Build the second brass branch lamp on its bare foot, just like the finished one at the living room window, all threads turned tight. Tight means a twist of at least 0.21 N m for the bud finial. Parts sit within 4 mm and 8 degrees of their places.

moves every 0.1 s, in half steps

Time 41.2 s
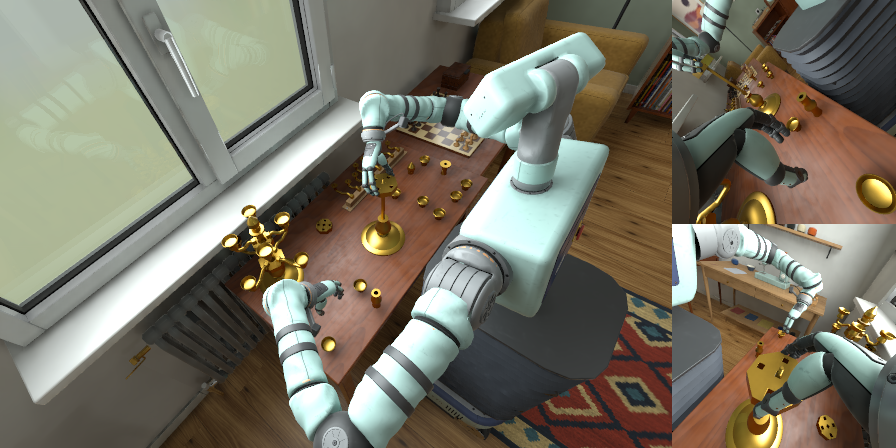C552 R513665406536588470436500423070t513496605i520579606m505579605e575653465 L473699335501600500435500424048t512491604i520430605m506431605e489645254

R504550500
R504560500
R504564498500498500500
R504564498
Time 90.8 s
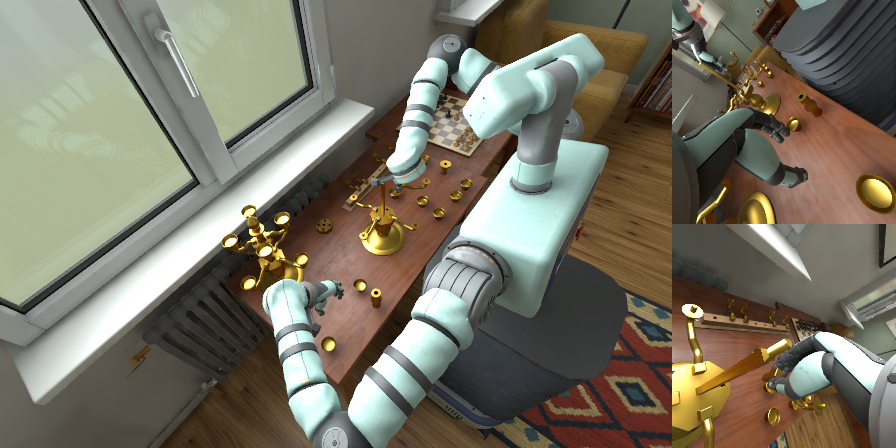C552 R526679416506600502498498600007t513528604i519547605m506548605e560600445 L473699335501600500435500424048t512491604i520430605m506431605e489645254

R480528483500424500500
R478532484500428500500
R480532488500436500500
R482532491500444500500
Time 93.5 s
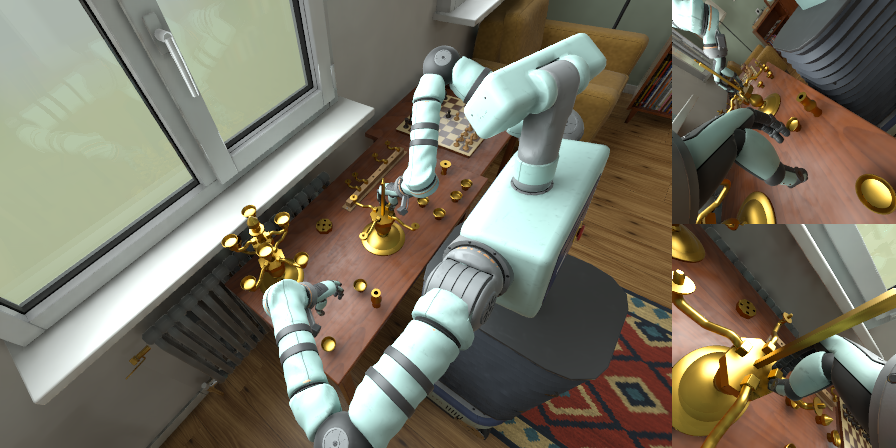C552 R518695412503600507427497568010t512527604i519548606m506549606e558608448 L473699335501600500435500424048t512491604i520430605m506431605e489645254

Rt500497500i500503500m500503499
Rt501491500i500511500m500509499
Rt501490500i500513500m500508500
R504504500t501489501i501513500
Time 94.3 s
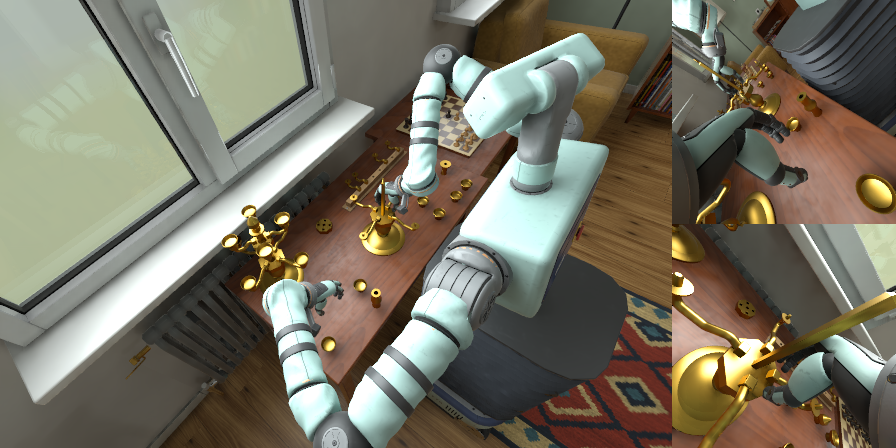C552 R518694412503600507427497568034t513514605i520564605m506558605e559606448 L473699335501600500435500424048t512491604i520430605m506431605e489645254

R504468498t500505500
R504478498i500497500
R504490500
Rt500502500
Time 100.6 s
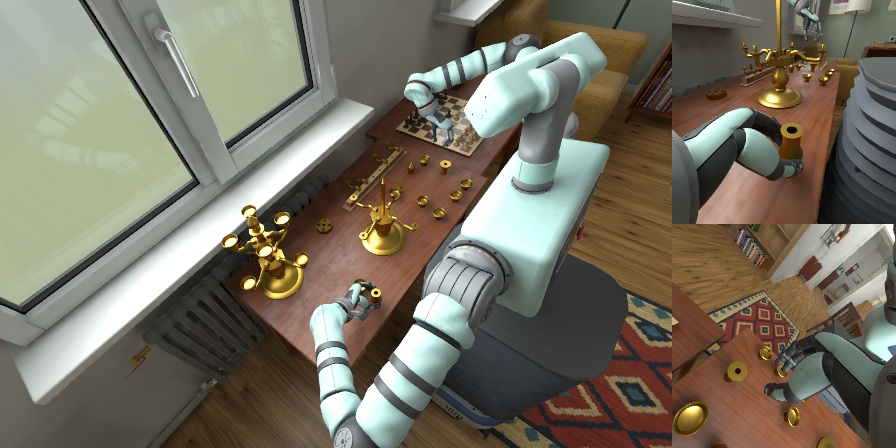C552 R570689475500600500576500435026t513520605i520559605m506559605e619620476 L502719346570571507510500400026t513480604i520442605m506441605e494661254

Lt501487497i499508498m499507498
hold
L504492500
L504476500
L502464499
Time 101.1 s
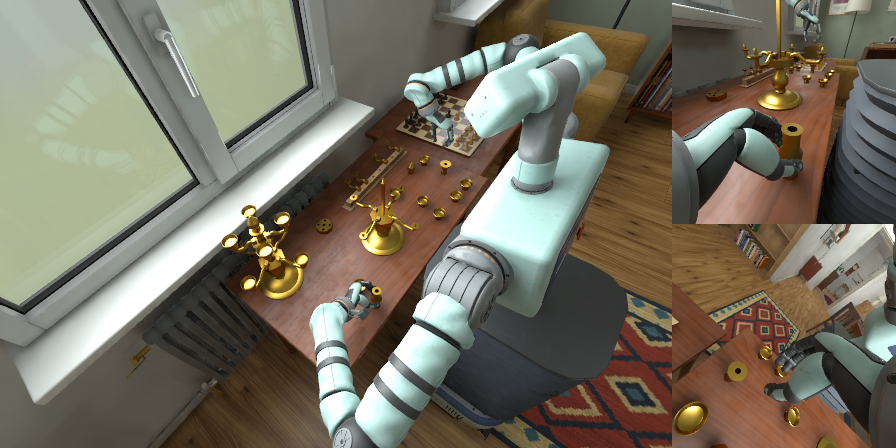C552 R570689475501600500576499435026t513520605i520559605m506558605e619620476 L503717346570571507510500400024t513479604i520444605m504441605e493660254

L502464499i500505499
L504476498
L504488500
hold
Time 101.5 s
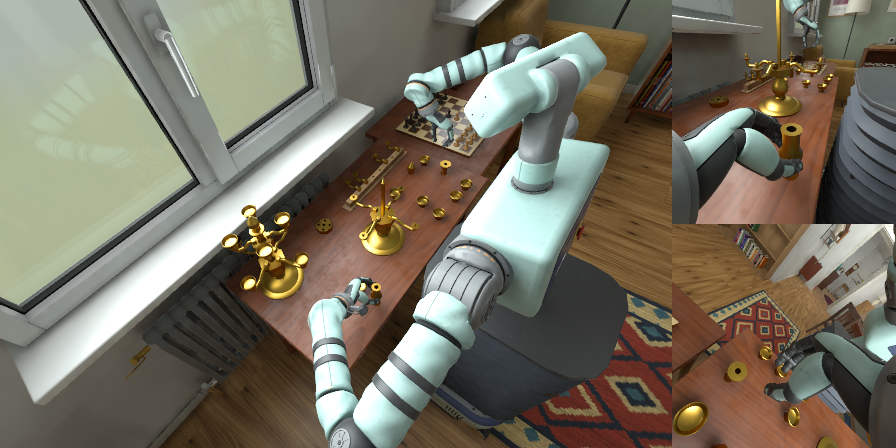C552 R570689475501600500576500435026t513520605i520559605m506559605e619620476 L503712346570571507510500400024t513479604i520444605m504441605e492656253

L502498499
hold
L503490505
L502476521
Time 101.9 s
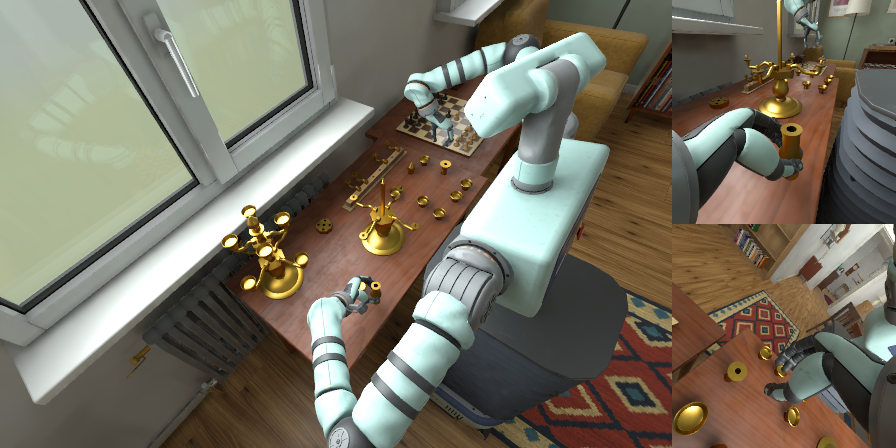C552 R570689475501600500576500435026t513520605i520559605m506559605e619620476 L502710347570571507510500400024t513479604i520444605m504441605e492655253

L500456540503498501500
L498434557
L496418567503498501500
L497410573504498500500
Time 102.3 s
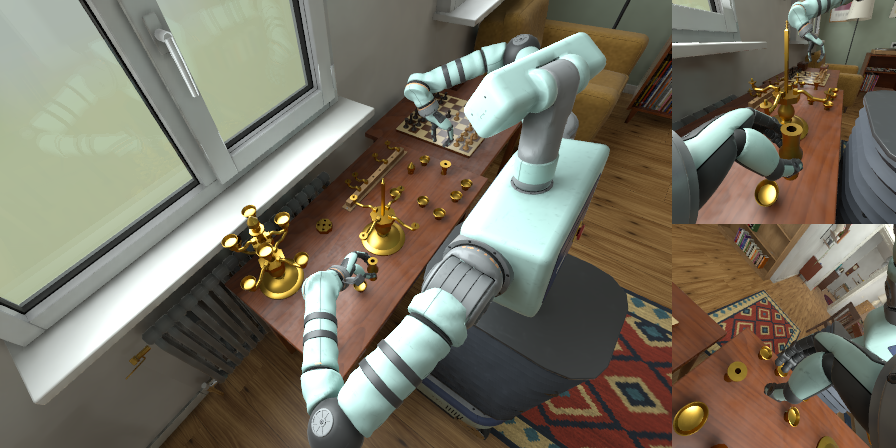C552 R570689475501600500576500435026t513520605i520559605m506559605e619620476 L501695361570571509511502401024t513479604i520444605m504441605e484653260

L499406572504498498500
L503402571504498498500
L505402571504496500500
L507402571506496499500
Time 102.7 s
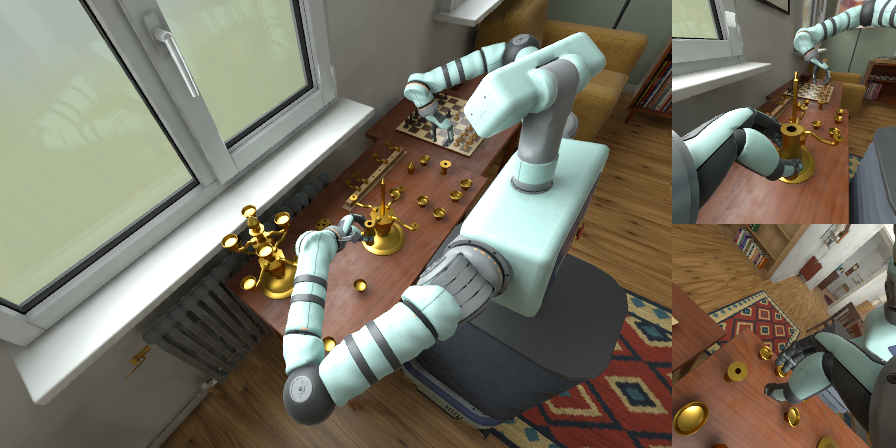C552 R570689475501600500576500435026t513520605i520559605m506559605e619620476 L501674376570570511512504401024t513479604i520444605m504441605e474649272

L510402571506498499500
L514402571504498500500
L521404570506496499500
L526410572506496499500
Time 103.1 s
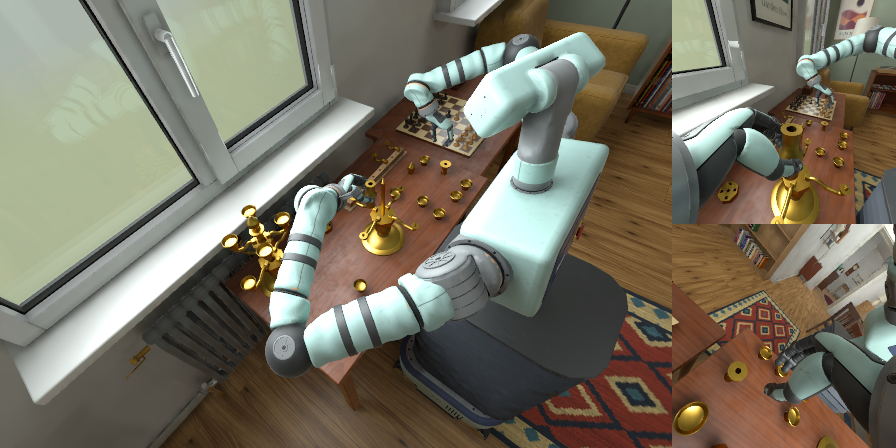C552 R570689475501600500576500435026t513520605i520559605m506559605e619620476 L504654392570570515514507401024t513479604i520444605m504441605e466644289

L533426568506496499500
L540450560506496499500
L540474547506496499500
L532492531
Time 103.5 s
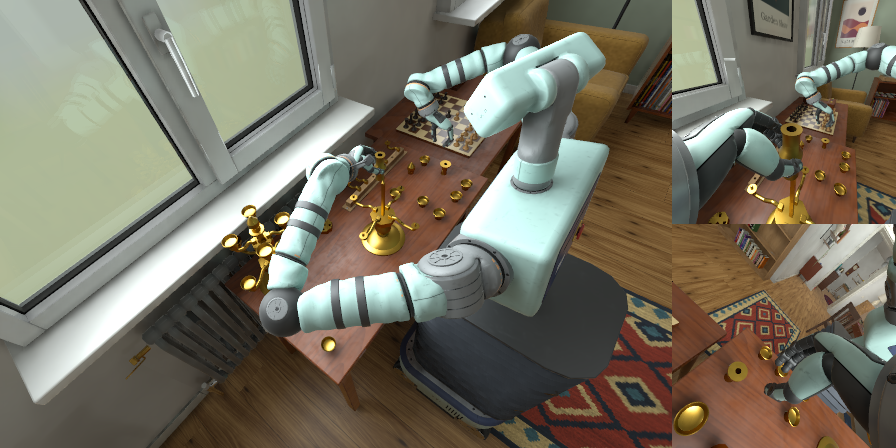C552 R570689476501600500576500435026t513520605i520559605m506559605e619620476 L511645404570569518516510402024t513479604i520444605m504441605e462639305

L522502516504498500500
L513502507
hold
hold
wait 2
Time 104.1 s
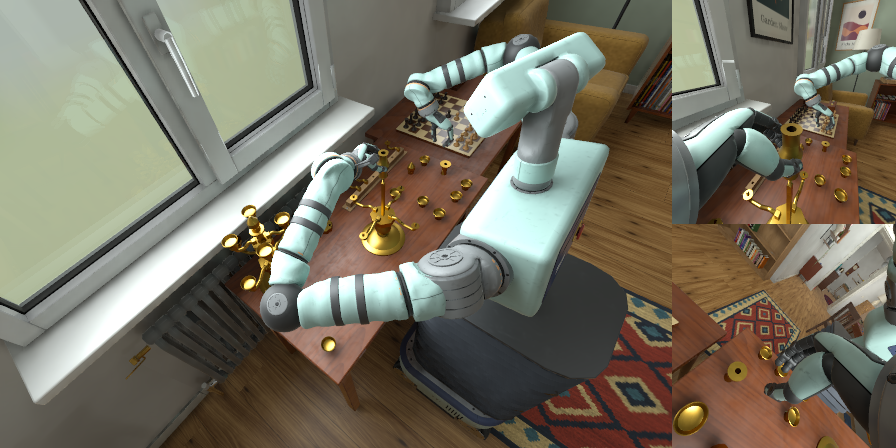C552 R570689475501600500576500435026t513520605i520559605m506559605e619620476 L513645406570568520516512402024t513479604i520444605m504441605e462640308

hold
hold
L505500502
Lm501508497
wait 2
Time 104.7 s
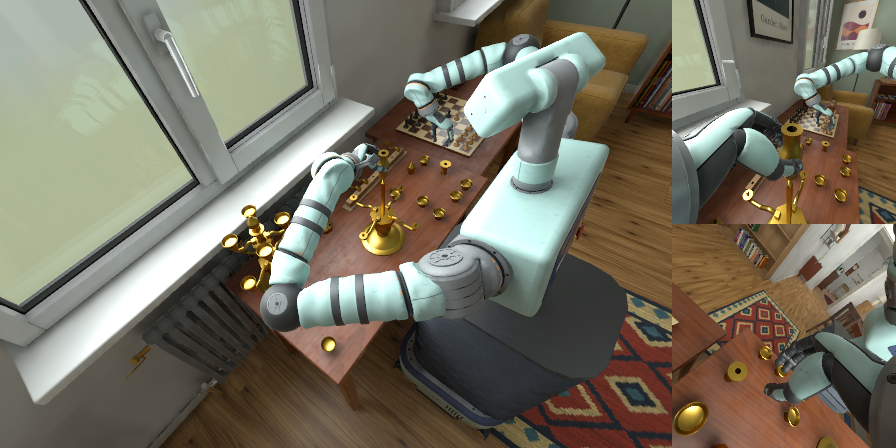C552 R570689475501600500576500435026t513520605i520559605m506559605e619620476 L513645406570568520516512402024t513480604i520445605m505441605e462640308

L506510499498500501500
L506522499
L504528500
L504532500
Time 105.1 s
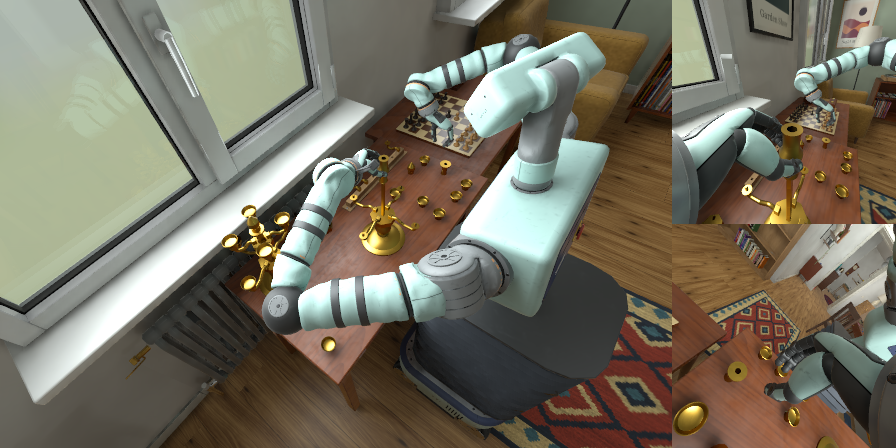C552 R570689475501600500576500435026t513520605i520559605m506559605e619620476 L513651406570568519516511402024t513480604i520445605m506441605e462643307

L504546500
L504560500
L504570500
L504574500
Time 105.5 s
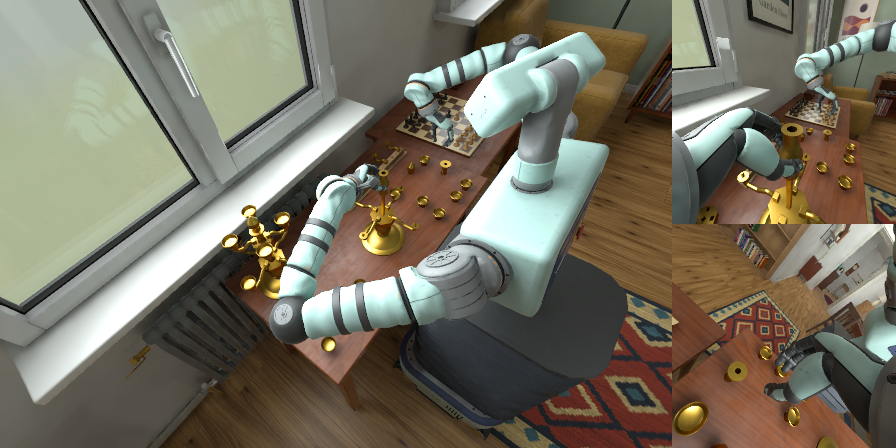C552 R570689475500600500576500435026t513520605i520559605m506559605e619620476 L513664406570568519516511402024t513480604i520445605m506441605e464651305

L507576501
L506574499498500501500
L506570499
L504566500
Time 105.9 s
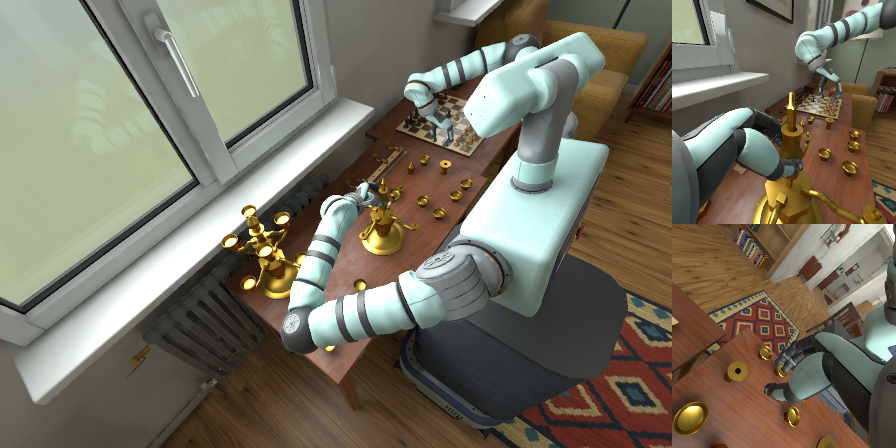C552 R570689475501600500576500435026t513520605i520559605m506559605e620620476 L513681406571568519516510402024t513480604i520445605m506441605e467661304

L505552502
L506534499500500500500
L506516499
hold
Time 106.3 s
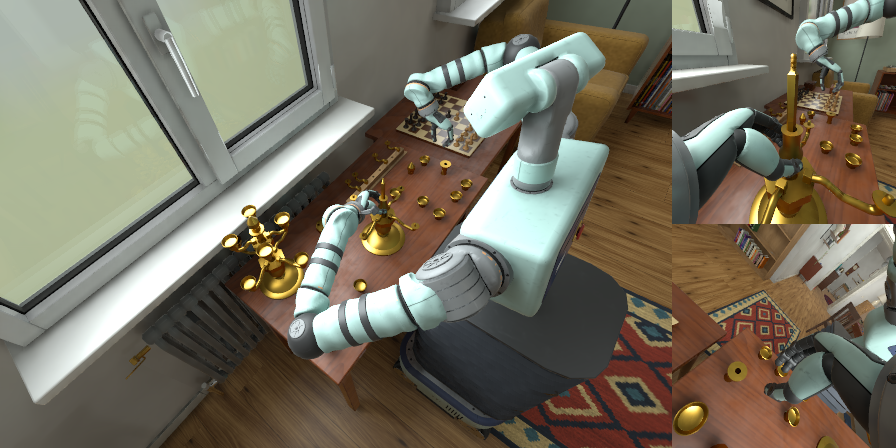C552 R570689475501600500576500435026t513520605i520559605m506559605e620620476 L513687406571568519516511402024t513480604i520445605m506441605e469666303

hold
L504500500
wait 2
Lt502490497i499503499m500505498
Lt501497500i500501500m500502500
Lt500501500i500499500m500499500
Lt500501500i500499500m500499500
Lt500502500i500498500m500498500
Lt500502500i500498500m500498500
Lt500505500i500493500m500494500
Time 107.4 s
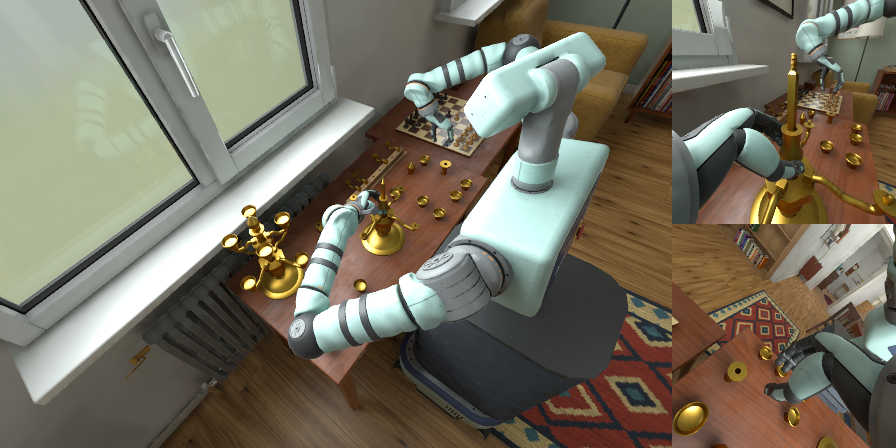C552 R570689475501600500576500435026t513520605i520559605m506559605e619620476 L513687406571568519516511402030t513483605i521442605m506438605e469666303

Lt500508500i500490500m500492500
Lm500494500
Li499495500
hold
hold
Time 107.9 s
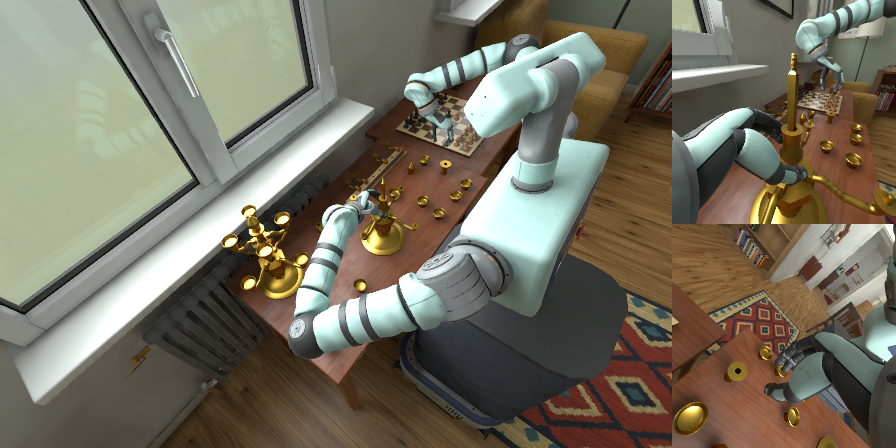C552 R570689475501600500576500435026t513520605i520559605m506559605e619620476 L513687406571568519516511402045t513490605i520432605m506431605e469666303

L503496501
L488482495
L473466491
L470464491
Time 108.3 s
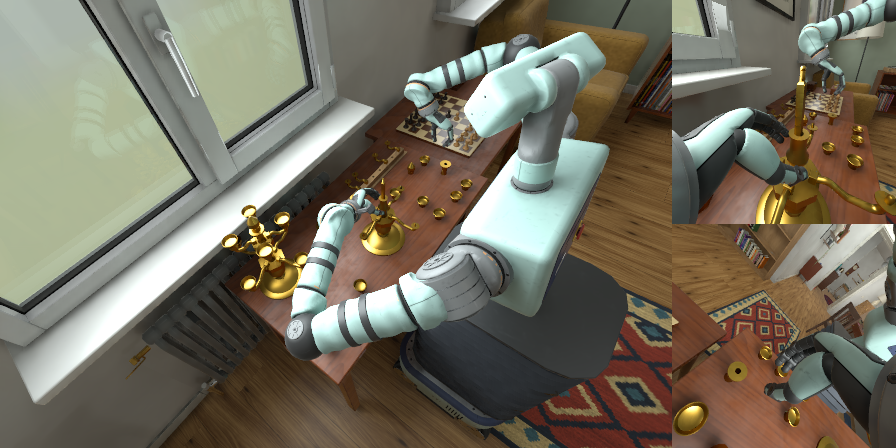C552 R570689475501600500576500435026t513520605i520559605m506559605e619620476 L509684405571568519516511402046t513490605i520432605m506431605e468663301

L476470492
L488484495
L499494498
hold
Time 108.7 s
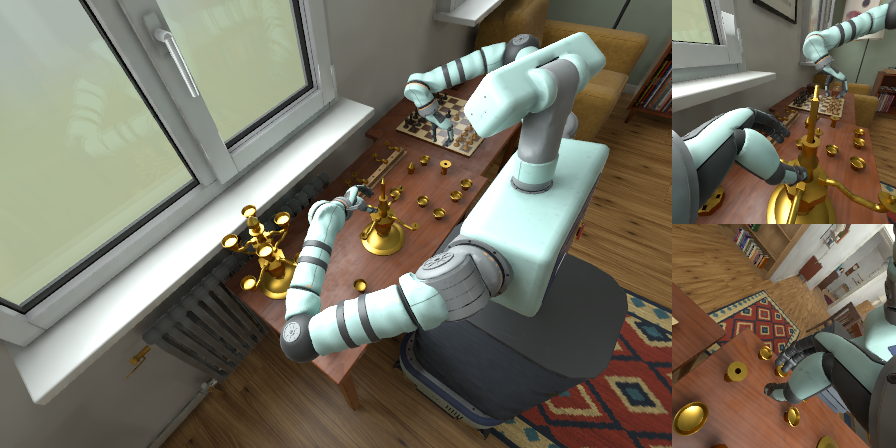C552 R570689475501600500576500435026t513520605i520559605m506559605e619620476 L505680403571568519516511402046t513490605i520432605m506431605e467660299

hold
hold
L492494497497500511500
L477488494493502526500
L464480491490502541500
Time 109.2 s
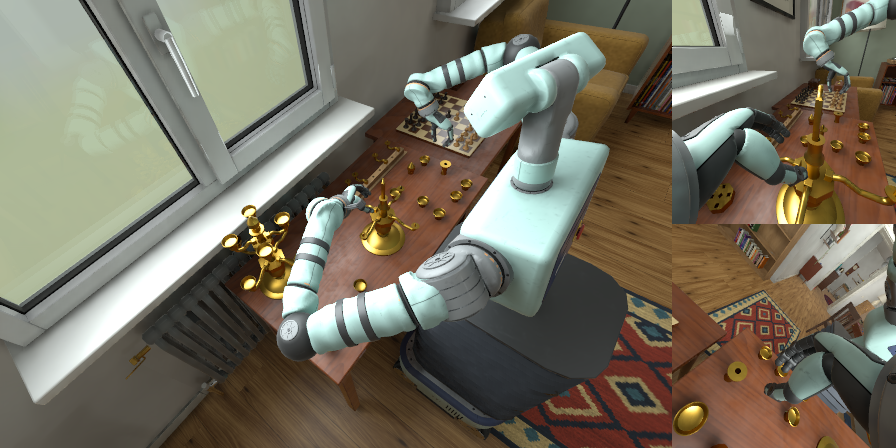C552 R570689475501600500576500435026t513520605i520559605m506559605e619620476 L502679403564575517514510402046t513490605i520432605m506431605e466656300

L452474489485502555500
L443472486484502560500
L443472486484502560500
L452476489485502555500
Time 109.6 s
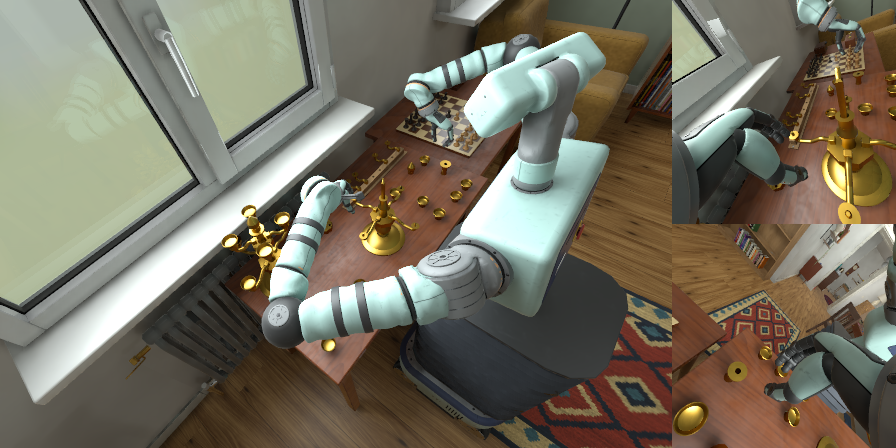C552 R570689475501600500576500435026t513520605i520559605m506559605e619620476 L488674400528596507510504401046t513490605i520432605m506431605e463641301

L461482491488502547500
L474486493492502533500
L485490497495502521500
L495496498497500511500
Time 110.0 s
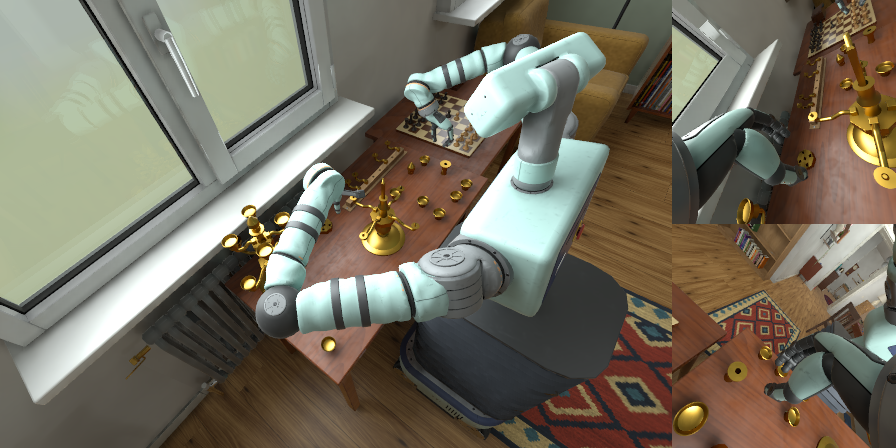C552 R570689475501600500576500435026t513520605i520559605m506559605e619620476 L480671398502600500508500400046t513490605i520432605m506431605e462635303

L502498499
hold
hold
L504498500
R504488498501500502500e480504501 L506486499e502498504
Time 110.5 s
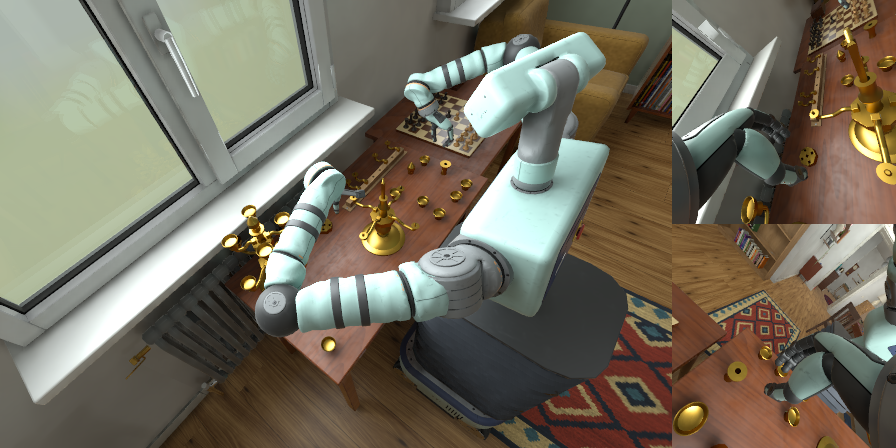C552 R570689475501600500576500435026t513520605i520559605m506559605e619620476 L480671398500600500508500400046t513490605i520432605m506431605e462634303

R504470498e483488498 L506468499501502502500e508476503
R506454499501500502500e478468493 L506452499e512458501
R507450496e476460492 L508448498e513452503
R505454497e471462492 L506452499e511456503
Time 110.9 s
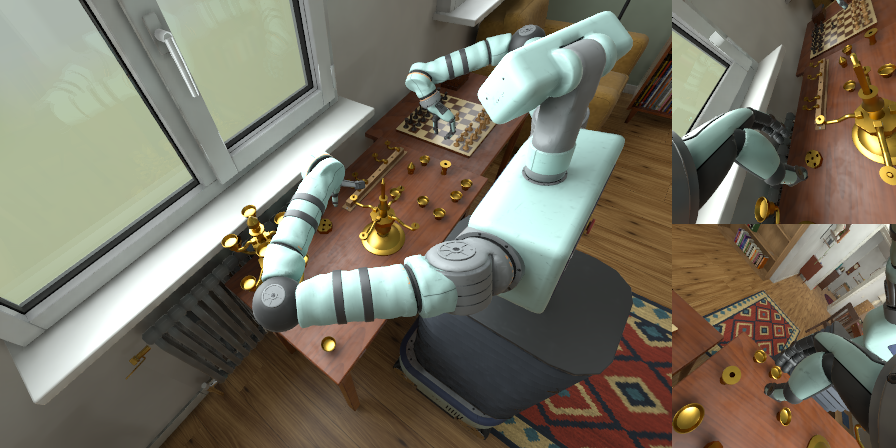C552 R570679475500600501576501435026t513520605i520559605m506559605e621613475 L480661397499600500507500400046t513490605i520432605m506431605e465624302

R503462501e470466493 L501462502e509462504
R501478502e468476494 L501476502e507474505
R500494500499500498500 L501492502499498498500e504494507
hold
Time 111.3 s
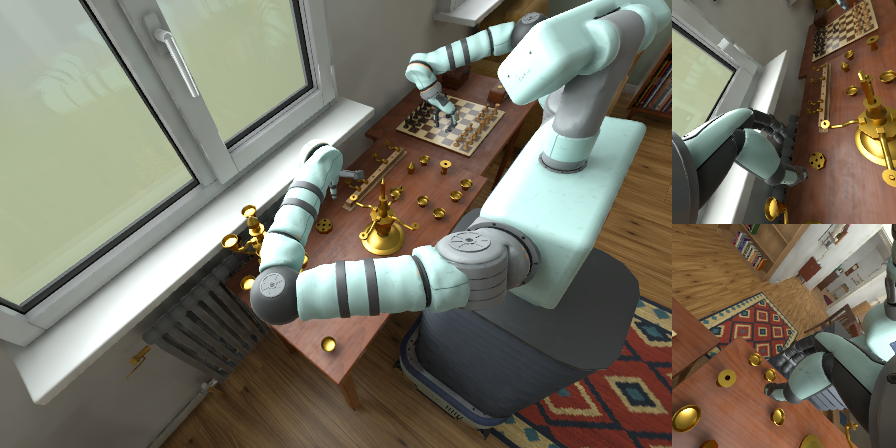C552 R570674475500600500576500435026t513520605i520559605m506559605e619606474 L480656398500600500508500400046t513490605i520432605m506431605e466617302

L505502502500500500500
hold
L504496500
R506498499
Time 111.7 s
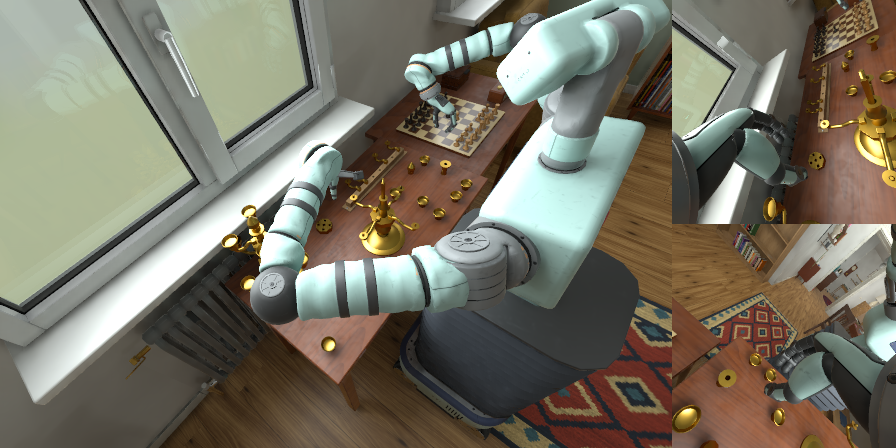C552 R570674475501600500576500435026t513520605i520559605m506559605e619607474 L480656398501600500508500400046t513490605i520432605m506431605e466617302

R506488499501500502500e477496498 L506484499e501494506
R505470497e478478496 L506468499501500502500e505476504
R505454497e476464492 L506454499e507464505
R505450497e471458492 L505446497e508462507
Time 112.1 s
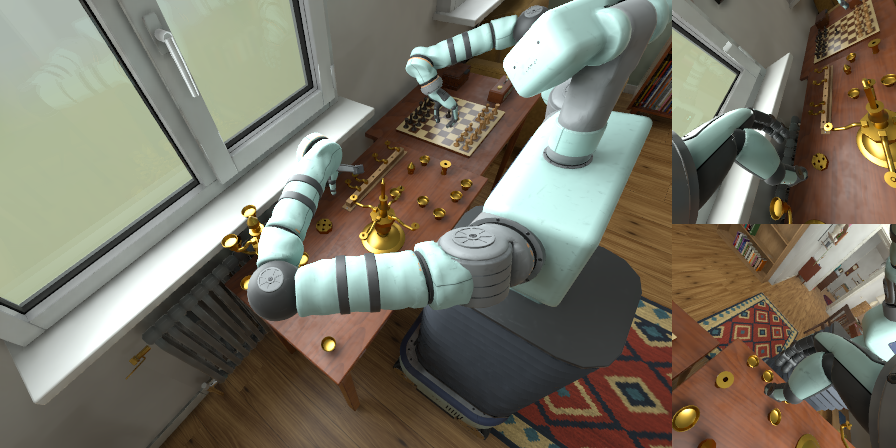C552 R570668475500600501576500435026t513520605i520559605m506559605e620601473 L480650398500600500508500400046t513490605i520432605m506431605e467611302

R505458497e470462493 L506454499e508466507
R503464501e468466494 L504464503e506470508
R503472501e468470494 L501472502e506476508
Re466482495 Le505488509
